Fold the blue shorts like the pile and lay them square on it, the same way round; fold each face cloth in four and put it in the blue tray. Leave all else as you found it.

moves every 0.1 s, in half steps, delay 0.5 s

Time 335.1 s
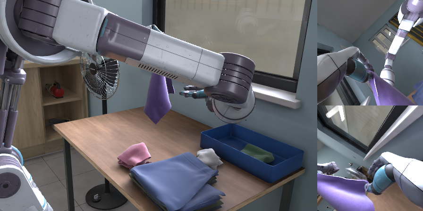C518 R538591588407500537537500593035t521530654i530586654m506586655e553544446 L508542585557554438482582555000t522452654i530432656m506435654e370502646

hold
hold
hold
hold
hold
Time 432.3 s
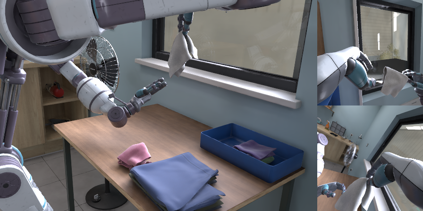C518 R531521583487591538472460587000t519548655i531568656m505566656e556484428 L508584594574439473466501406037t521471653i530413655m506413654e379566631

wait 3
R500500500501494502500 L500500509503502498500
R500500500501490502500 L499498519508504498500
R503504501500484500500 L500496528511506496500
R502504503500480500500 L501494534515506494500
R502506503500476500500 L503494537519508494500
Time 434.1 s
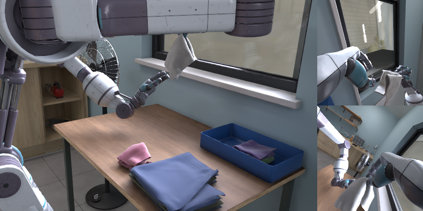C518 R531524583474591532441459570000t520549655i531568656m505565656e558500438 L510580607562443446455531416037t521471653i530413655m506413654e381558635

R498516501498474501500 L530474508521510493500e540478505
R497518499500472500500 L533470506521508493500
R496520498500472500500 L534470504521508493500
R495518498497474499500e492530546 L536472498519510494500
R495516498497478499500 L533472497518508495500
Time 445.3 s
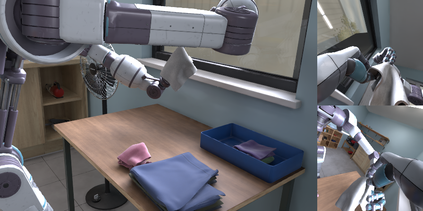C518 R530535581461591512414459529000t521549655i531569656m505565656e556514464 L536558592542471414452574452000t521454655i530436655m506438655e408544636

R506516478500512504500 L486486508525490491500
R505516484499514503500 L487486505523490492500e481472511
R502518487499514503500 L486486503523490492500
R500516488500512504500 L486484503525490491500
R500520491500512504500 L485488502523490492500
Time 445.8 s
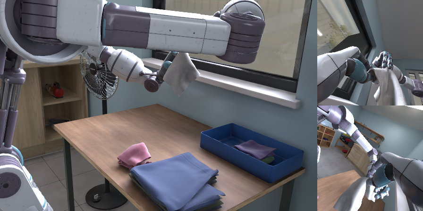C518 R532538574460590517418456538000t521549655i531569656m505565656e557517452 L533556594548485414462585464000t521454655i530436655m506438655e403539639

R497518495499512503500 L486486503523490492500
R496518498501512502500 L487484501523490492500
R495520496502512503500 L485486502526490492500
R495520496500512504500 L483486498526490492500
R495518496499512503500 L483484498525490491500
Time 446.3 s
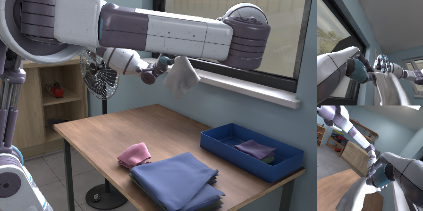C518 R533543570459589521425454547000t521549655i531569656m505565656e558520442 L530553595556499417472594480000t521454655i530436655m506439654e397533641

R495520498499512503500 L484484495523490492500
R495524498500512504500e499506478 L483486498523490492500e472474507
R494524501500510504500e498506480 L484486495523490492500
R496520500501510502500 L484484495523490492500
R494520501501510502500 L483486494521492493500
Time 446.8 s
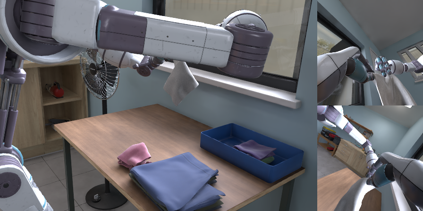C518 R532548570459588526432452555000t520549654i531569656m505565656e557523436 L527550596564512425480598499000t521454655i530436655m506439654e389528644

R494520501499510503500 L484488495521492493500
R494518501499508503500 L486490496516494496500
R497512502500506500500 L490492499511496496500
R501506502500504500500 L495496498
L499498498502500499500
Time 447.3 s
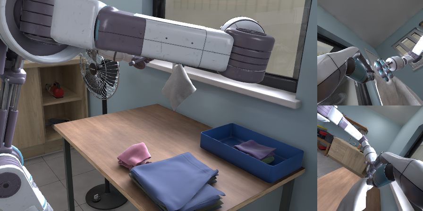C518 R531553570459586530439450562000t520549654i531569656m505566656e557525431 L523546595573522435487598518000t521454655i530436655m506439654e381522645

hold
hold
hold
hold
Rt502508498i499494498m500501500
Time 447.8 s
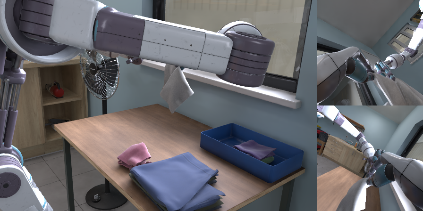C518 R530557571460586532443450565000t520550654i531569656m506561654e556527428 L520545594576525441490595528000t521454655i530436655m506439654e375519646

Rt502497499i499503499m500508501
Rt502490500i499516501m499524504
Rt502482499i499513499m500516500
Rt500483499i500511498m501513498
Rt500490499i500504498m501506498
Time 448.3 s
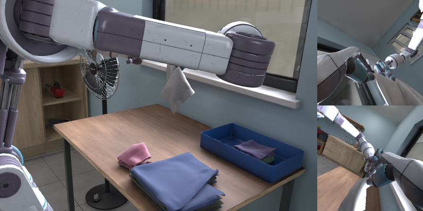C518 R530557571460586532443450565000t520550654i531569656m506561654e556527428 L520545594576526441490595528000t521454655i530436655m506439654e375519646

Rt500497500i500502500
hold
hold
hold
R502500496 L498500501502500499500
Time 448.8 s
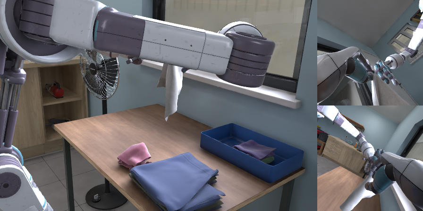C518 R530557571460586532443450565030t521532653i530584654m506582654e556527428 L520545594576526440490595528000t521454655i530436655m506439654e375519646

R509500488 L494498501504498500500
R519498477 L489494501508496498500
R526498469499500498500 L484492500511496496500
R531500466498504501500e498494471 L483492498513494495500
R534504471494508510500e496498472 L482494496513494495500
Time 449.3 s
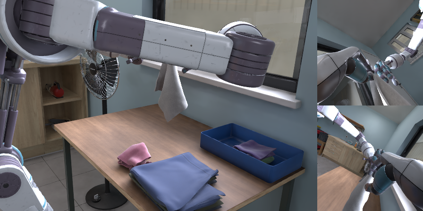C518 R530557571460586532443450565034t522531653i530585655m506585654e556527428 L520545594576526441490595528000t521454655i530436655m506439654e375519646

R536508478492510518500e495504480 L484496495511496496500
R535512485491512524500e495518487 L486496496510496497500
R537520488487514526500e492534491 L490498494508496498500
R536524491488516528500e490544494 L491498496508496498500
R535522496490516527500e489546497 L490494494508498498500
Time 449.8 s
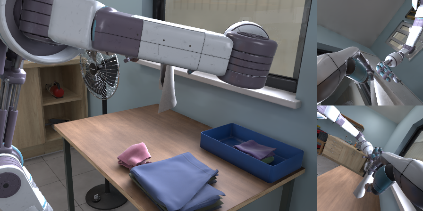C518 R536557564460586532445450567034t522531653i530585655m506585654e555527423 L517543594579528446492593536000t521454655i530436655m506439654e370518646

R533526497489516525500e487548501 L490498494508498498500
R532532500487516526500e486550503 L490500494508498498500
R531530503488516528500e486548503 L490496494507496496500
R525534504488516528500e485550506 L490500494508496498500
R522530506489516525500e484548504 L492500493508496498500
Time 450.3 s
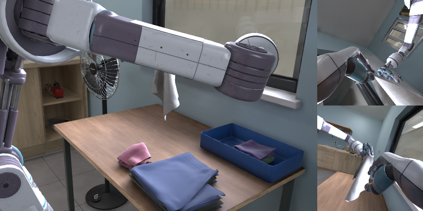C518 R545560560445578530466446577034t522531653i530585655m506585654e554533419 L514542593582530452493590544000t521454655i530436655m506439654e365517645

R520524507489516525500e484544504 L492494493507498496500
R516528507490516527500e486540503 L493502495506498499500
R514530508490516527500e487534501 L494502497
R515524510489516525500e485534502 L495496496503500498500
R513526511487516526500e485534502 L494498494
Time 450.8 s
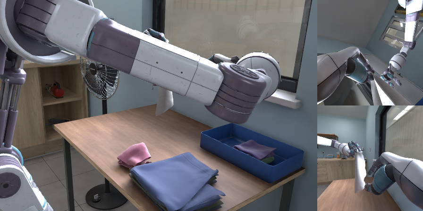C518 R552568561432566531490450586034t522531653i530585655m506585654e550546420 L512542592584532457493587550000t521454655i530436655m506439654e361516645

R509530511488516528500e484532500 L494502494502498499500
R509526511490516527500e482534501 L493500495502498499500
R509526511489516525500e483532498 L493498495503498498500
R507530512489516525500e486524496 L494500497
R503528514490516527500 L495500496502500499500
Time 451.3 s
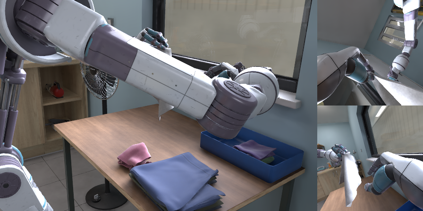C518 R556574563422552535514460591034t522531653i530585655m506585654e546556421 L510542591586532459494584553000t521454655i530436655m506439654e358515645

R502526515490516527500 L495500496502500499500
R500530516487516526500e483528498 L495502496503500501500
R498528517489516525500e481530499 L495500496503498501500
R496524518491514524500e487520498 L496498498503498498500
R496522514492512518500e494510497 L496500498
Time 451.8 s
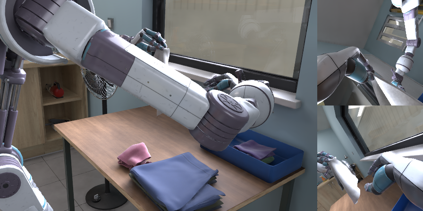C518 R558580567416536541534476591034t522531653i530585655m506585654e542564422 L508542589587532461494583555000t521454655i530436655m506439654e356515644

R497518511492510514500
R499510507496506509500 L499500498
R499506503498504505500
hold
R500498500
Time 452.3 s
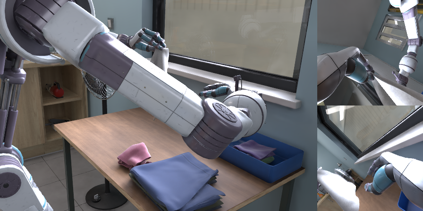C518 R558586571416521550550494587034t522531653i530585655m506585654e539569421 L507542589587532463494582557000t521454655i530436655m506439654e354515644

hold
hold
hold
hold
hold
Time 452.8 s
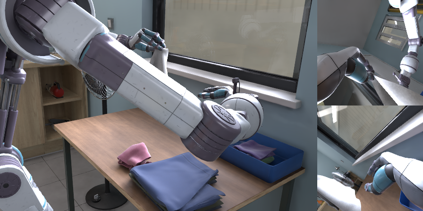C518 R558588573417517553553500585034t522531653i530585655m506585654e538571421 L507542588587532463494582557000t521454655i530436655m506439654e354515644

hold
hold
hold
hold
hold
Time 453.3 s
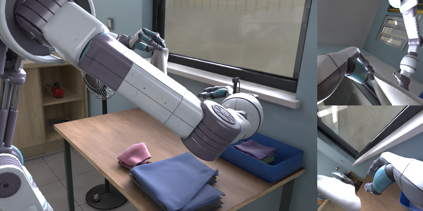C518 R558588573417517553553500585034t522531653i530585655m506585654e538570421 L507542588587532463494582557000t521454655i530436655m506439654e354515644

hold
hold
hold
hold
hold
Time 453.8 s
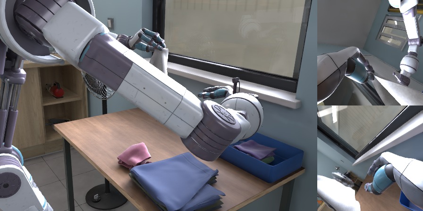C518 R558588573417517553553500585034t522531653i530585655m506585654e538570421 L507542588587532463494582557000t521454655i530436655m506439654e354515644

hold
hold
hold
hold
hold
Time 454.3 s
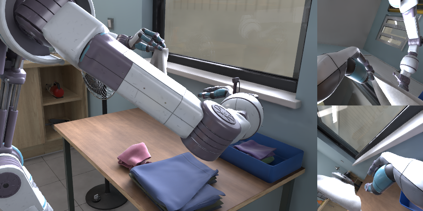C518 R558588573417517553553500585034t522531653i530585655m506585654e538570421 L507542588587532463494582557000t521454655i530436655m506439654e354515644

hold
hold
hold
hold
hold
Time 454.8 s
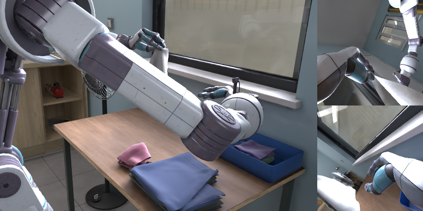C518 R558588573417517553553500585034t522531653i530585655m506585654e538570421 L507542588587532463494582557000t521454655i530436655m506439654e354515644

hold
hold
hold
hold
hold
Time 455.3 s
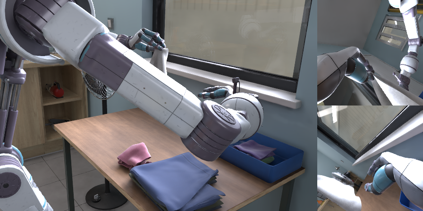C518 R558588573417517553553500585034t522531653i530585655m506585654e538570421 L507542588587532463494582557000t521454655i530436655m506439654e354515644

hold
hold
hold
hold
hold
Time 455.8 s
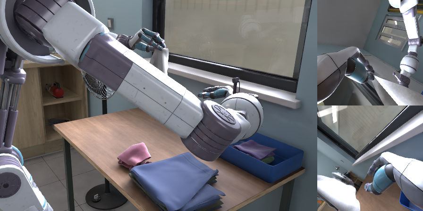C518 R558588573417517553553500585034t522531653i530585655m506585654e538570421 L507542588587532463494582557000t521454655i530436655m506439654e354515644

hold
hold
hold
hold
hold
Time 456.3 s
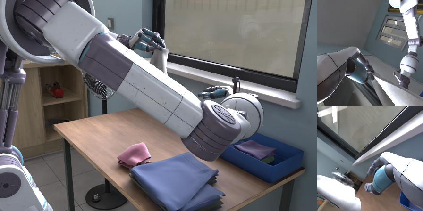C518 R558588573417517553553500585034t522531653i530585655m506585654e538570421 L507542588587532463494582557000t521454655i530436655m506439654e354515644

hold
hold
hold
hold
hold
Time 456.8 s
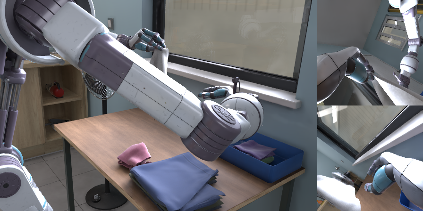C518 R558588573417517553553500585034t522531653i530585655m506585654e538570421 L507542588587532463494582557000t521454655i530436655m506439654e354515644

hold
hold
hold
hold
hold
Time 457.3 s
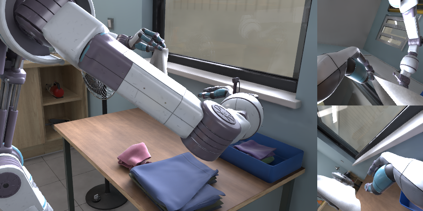C518 R558588573417517553553500585034t522531653i530585655m506585654e538570421 L507542588587532463494582557000t521454655i530436655m506439654e354515644

hold
hold
hold
hold
hold
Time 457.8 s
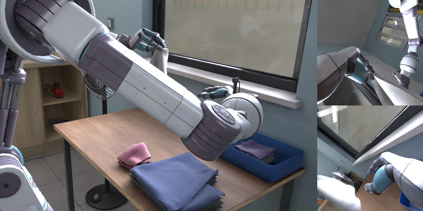C518 R558588573417517553553500585034t522531653i530585655m506585654e538570421 L507542588587532463494582557000t521454655i530436655m506439654e354515644

hold
hold
hold
hold
hold
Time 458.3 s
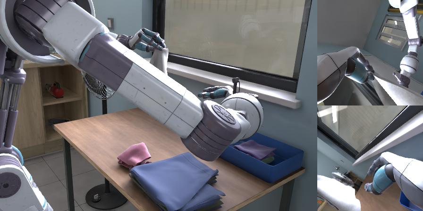C518 R558588573417517553553500585034t522531653i530585655m506585654e538570421 L507542588587532463494582557000t521454655i530436655m506439654e354515644

hold
hold
hold
hold
hold
